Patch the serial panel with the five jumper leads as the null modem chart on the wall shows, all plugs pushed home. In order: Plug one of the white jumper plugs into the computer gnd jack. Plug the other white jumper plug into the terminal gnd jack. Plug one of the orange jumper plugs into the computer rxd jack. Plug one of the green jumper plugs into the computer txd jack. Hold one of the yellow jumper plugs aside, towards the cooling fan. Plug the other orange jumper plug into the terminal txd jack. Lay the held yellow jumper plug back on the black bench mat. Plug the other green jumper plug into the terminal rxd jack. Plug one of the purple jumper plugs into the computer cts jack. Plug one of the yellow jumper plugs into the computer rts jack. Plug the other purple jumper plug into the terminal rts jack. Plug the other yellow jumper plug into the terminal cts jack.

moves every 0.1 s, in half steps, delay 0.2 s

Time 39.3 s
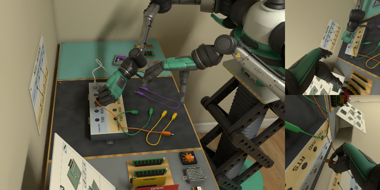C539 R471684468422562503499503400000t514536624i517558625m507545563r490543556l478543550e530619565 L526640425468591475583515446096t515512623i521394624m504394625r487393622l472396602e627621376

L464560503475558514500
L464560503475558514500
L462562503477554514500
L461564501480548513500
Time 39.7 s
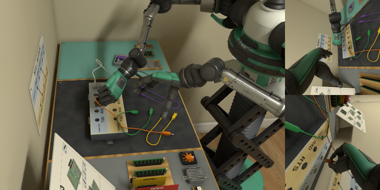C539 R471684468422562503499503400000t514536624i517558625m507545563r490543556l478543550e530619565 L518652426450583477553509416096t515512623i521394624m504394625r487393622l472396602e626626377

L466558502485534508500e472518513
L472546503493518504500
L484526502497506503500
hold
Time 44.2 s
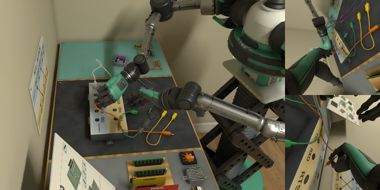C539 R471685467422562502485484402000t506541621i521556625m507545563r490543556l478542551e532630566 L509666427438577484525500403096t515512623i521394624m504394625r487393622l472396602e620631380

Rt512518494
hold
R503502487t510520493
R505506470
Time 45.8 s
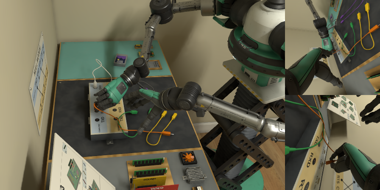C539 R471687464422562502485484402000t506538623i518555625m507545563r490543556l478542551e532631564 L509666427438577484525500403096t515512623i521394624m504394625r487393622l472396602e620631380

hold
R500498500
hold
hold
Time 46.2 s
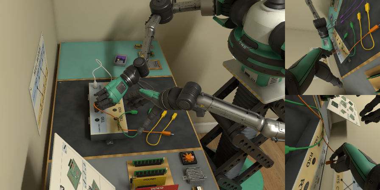C539 R471686464422562502485484402000t506537623i517555625m507545563r490543556l478542551e532631564 L509666427438577484525500403096t515512623i521394624m504394625r487393622l472396602e620631380

R502502500
R502506500
R500506500e497496495
R500504500e497496495
R500506500
R501506504t511523492i503479491
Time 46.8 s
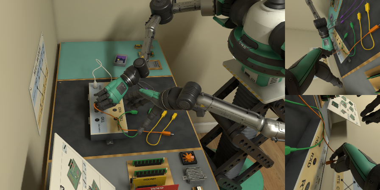C539 R471687464421562502485484402000t506537623i517555625m507545563r490543556l478542551e532631563 L509666427438577484525500403096t515512623i521394624m504394625r487393622l472396602e620631380

R500502508t511522492i503481491
R500504510t511524491i503478489
R498506511t512527489i504473486
R498506509t512531486i505469483
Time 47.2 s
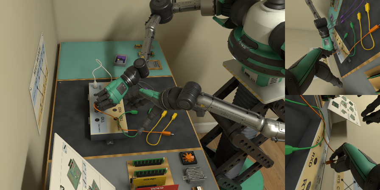C539 R471687464421562501485484402000t506538623i518555625m507545563r490543556l478542551e532631564 L509666427438577484525500403096t515512623i521394624m504394625r487393622l472396602e620631380

Rt513534483i506466479
Rt514538480i507463476
R498504507t515539478i508461474
hold
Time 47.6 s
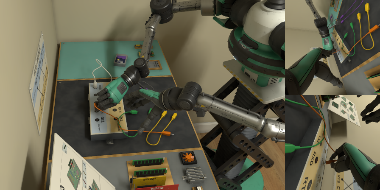C539 R471688465421562501486483402000t505539623i517555625m507545563r490543556l478542551e532631564 L509666427438577484525500403096t515512623i521394624m504394625r487393622l472396602e620631380

hold
hold
hold
hold
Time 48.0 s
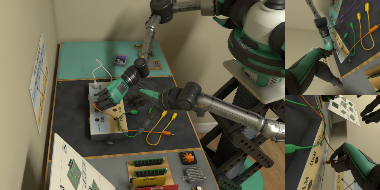C539 R472688465422562501486483403000t505540622i517556625m507545563r490543556l478542551e532631565 L509666427438577484525500403096t515512623i521394624m504394625r487393622l472396602e620631380

Rt514532485i506466480
Rt514527488i505470484
Rt514524490i505473486
Rt514522491i504476488
Rt513521492i504477489
Rt512521493i504478490
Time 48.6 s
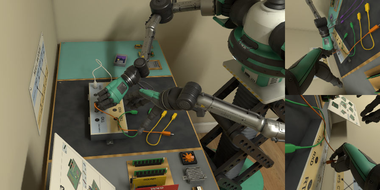C539 R471688465421562501486483403000t505539623i517556625m507545563r490543556l478542551e532631565 L509666427438577484525500403096t515512623i521394624m504394625r487393622l472396602e620631380

Rt511521493i504479491
Ri504480491
Rt511521493
Rt511520493i504480492
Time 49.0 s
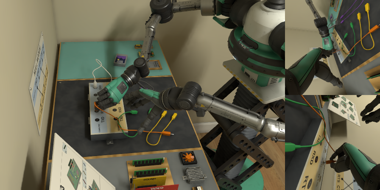C539 R471687465421562501485483403000t506538623i516556625m507545563r490543556l478542551e532631565 L509666427438577484525500403096t515512623i521394624m504394625r487393622l472396602e620631380

Ri504481492
hold
hold
Rt510519494
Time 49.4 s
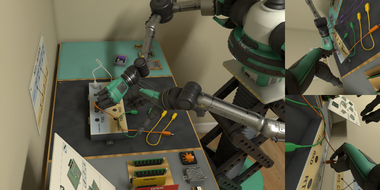C539 R471687465421562501485483402000t506538623i516556626m507545563r490543556l478542551e532631565 L509666427438577484525500403096t515512623i521394624m504394625r487393622l472396602e620631380

hold
hold
R495504505
R494504508
R494504510
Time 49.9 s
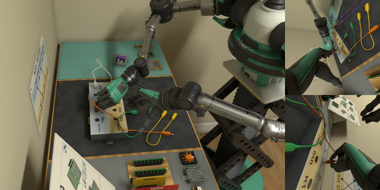C539 R471687465421562501485483402000t506538623i517556626m507545563r490543556l478542551e532631565 L509666427438577484525500403096t515512623i521394624m504394625r487393622l472396602e620631380

R492504510
R492504510
R492504510
hold
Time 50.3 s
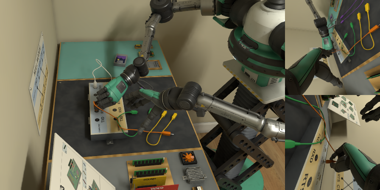C539 R470687466421562501485483402000t508537624i517556626m507545563r490543556l478542551e532631565 L509666427438577484525500403096t515512623i521394624m504394625r487393622l472396602e620631380

hold
R497506505
hold
hold
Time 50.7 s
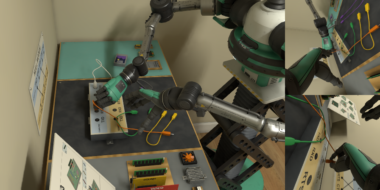C539 R470687467421562501485483402000t508537624i516556626m507545563r490543556l478542551e533631566 L509666427438577484525500403096t515512623i521394624m504394625r487393622l472396602e620631380

hold
R495506505
R494508508
R494510508
R495512505
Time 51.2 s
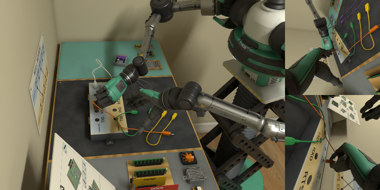C539 R470687467421562501485483403000t508537624i516556626m507545563r490543556l478542551e533631566 L509666427438577484525500403096t515512623i521394624m504394625r487393622l472396602e620631380

R497514505
hold
hold
hold
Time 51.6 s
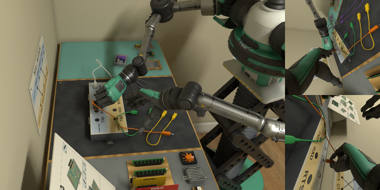C539 R470687467421562501485483403000t508537624i516557626m507545563r490543556l478542551e533631566 L509666427438577484525500403096t515512623i521394624m504394625r487393622l472396602e620631380

R499508502
R498502500
R498498500
R498496500
R500496502
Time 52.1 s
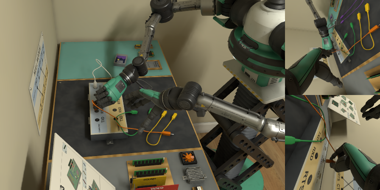C539 R470687467421562501485483403000t508537624i516557626m507545563r490543556l478542551e533631566 L509666427438577484525500403096t515512623i521394624m504394625r487393622l472396602e620631380

R502496501
Rt507515496i502486495
Rt506510498i501490497r500500499
Rt506510497
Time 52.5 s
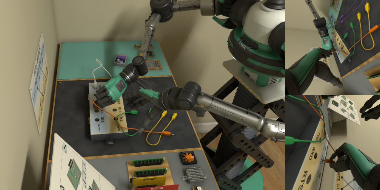C539 R470687467422562502485484402000t510536624i517556626m507545563r490543556l478542551e533630566 L509666427438577484525500403096t515512623i521394624m504394625r487393622l472396602e620631380

Rt506511497
hold
R500502500
R500506500
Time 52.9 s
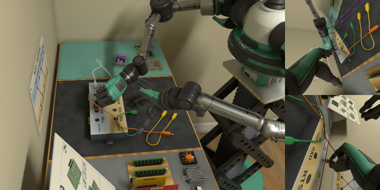C539 R470687467422562502485484402001t511535625i516557626m507545563r490543556l478542551e533630566 L509666427438577484525500403096t515512623i521394624m504394625r487393622l472396602e620631380

R500508500
R500508502t506513497i502489496l501499500
R500508502t506515496i502487495
Rt506516495i502485494
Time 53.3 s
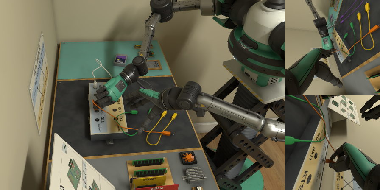C539 R470687467421562502485484402000t510536625i516557626m507545563r490543556l478542551e533631566 L509666427438577484525500403096t515512623i521394624m504394625r487393622l472396602e620631380

Rt506518494i502483493
Rt507520493i504481492
Rt507521493i504479492
R502506501
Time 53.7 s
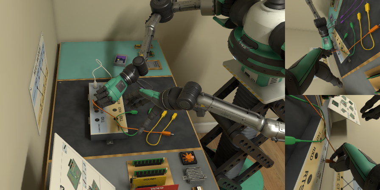C539 R470687467421562502485483403000t510536624i516557626m507545563r490543555l478542551e533631566 L509666427438577484525500403096t515512623i521394624m504394625r487393622l472396602e620631380

R505508505
hold
R497506505
R492506502
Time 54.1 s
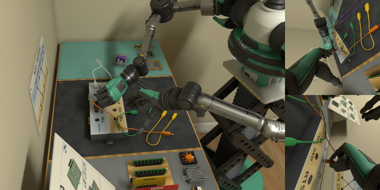C539 R471687467421562501485483403000t509537624i516557626m507545563r490543555l478542551e533631566 L509666427438577484525500403096t515512623i521394624m504394625r487393622l472396602e620631380

R490506500
R494508499
R498508499
R500508502
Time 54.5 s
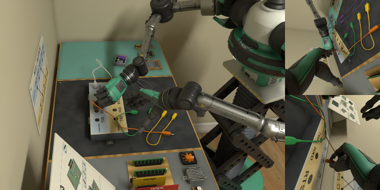C539 R470687467421562501485483403000t510537624i516557626m507545563r490543555l478542551e533631566 L509666427438577484525500403096t515512623i521394624m504394625r487393622l472396602e620631380

R501508504
R501508504
R501508504
hold
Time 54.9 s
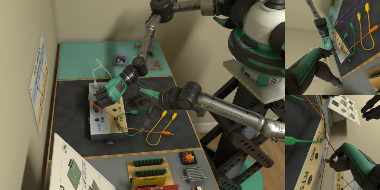C539 R470687467421562501485483403000t509537624i516557626m507545563r490543555l478542551e533631566 L509666427438577484525500403096t515512623i521394624m504394625r487393622l472396602e620631380

hold
R501506504
R505506505
R505506505
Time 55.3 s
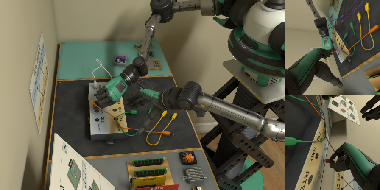C539 R470687467421562501485483403000t509537624i516557626m507545563r490543555l478542551e533631566 L509666427438577484525500403096t515512623i521394624m504394625r487393622l472396602e620631380

R507506504
R505508503
R502508501
R500508502
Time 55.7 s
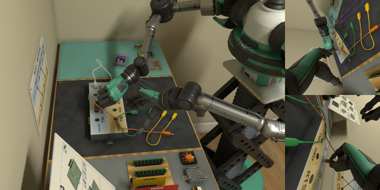C539 R471688467421562501485483403000t510537624i516557626m507545563r490543555l478542551e533632567 L509666427438577484525500403096t515512623i521394624m504394625r487393622l472396602e620631380

hold
hold
R500502502
R500500500t506514495i502485494m500500502r500499502l500499501
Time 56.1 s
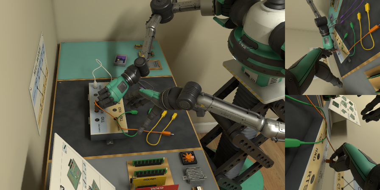C539 R471688467421562501485483403000t510537624i516557626m507545563r490543555l478542551e533632567 L509666427438577484525500403096t515512623i521394624m504394625r487393622l472396602e620631380

R500498500t505501499i500498498m500499507r500498506l501498506
R500496500t505492500i499507499r500499506l501498505
Rt505491500i499509499r500498508
R500496500501500498500t503491500i499509500m500500502r500499505l500500502
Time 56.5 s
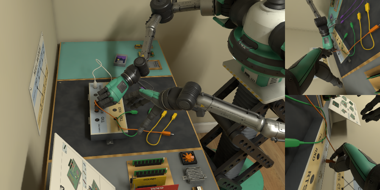C539 R471688467422562502485484402002t513534624i516559625m507544568r490541560l479539555e533632567 L509666427438577484525500403096t515512623i521394624m504394625r487393622l472396602e620631380

R498496500507494486500t501496500i500505500m500500502l500500502
R494492499510488473500t500499500i500501500r500500502e485438489
R492490500512484466500m499500502l500500502e480416478
R492490502512484466500m499500502e485404471
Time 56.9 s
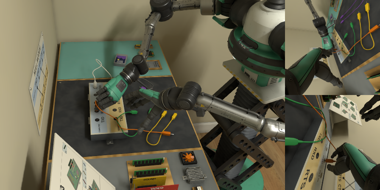C539 R471687467427569501488489401013t516527624i515566625m507544571r490540565l478539558e531626566 L509666427438577484525500403096t515512623i521394624m504394625r487393622l472396602e620631380

R493492504510486471500t500501500e489412464
R494490501507490478500m500500502l501500501e494420458
R497498503506494480500e498434455
R495496503506494482500e501448461
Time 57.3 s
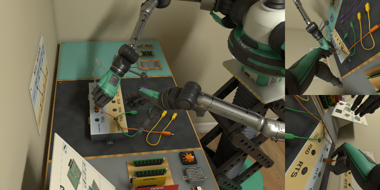C539 R470686467442582500497497400012t515528624i515566625m506544573r490540566l478539559e529608559 L509666427438577484525500403096t515512623i521394624m504394625r487393622l472396602e620631380

R494494501m500500501e502468475
R500496500e502486489
Re501494498
hold
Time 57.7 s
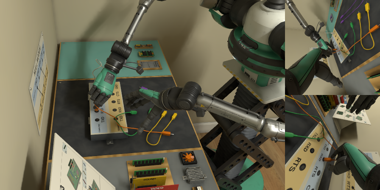C539 R470686467449586500500500400012t515528624i515566625m506544574r490540566l479539559e529601553 L509666427438577484525500403096t515512623i521394624m504394625r487393622l472396602e620631380

hold
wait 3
R502500500
hold
hold
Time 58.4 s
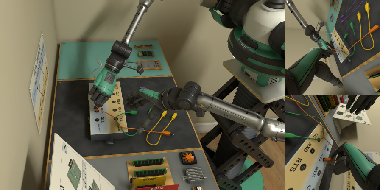C539 R470686467449586500500500400012t515528624i515566625m506544574r490540566l479539559e529601553 L509666427438577484525500403096t515512623i521394624m504394625r487393622l472396602e620630380

R500500500
hold
R500498500500500498500
R501496498
R501494496500500498500e499508506
R503496495500500498500
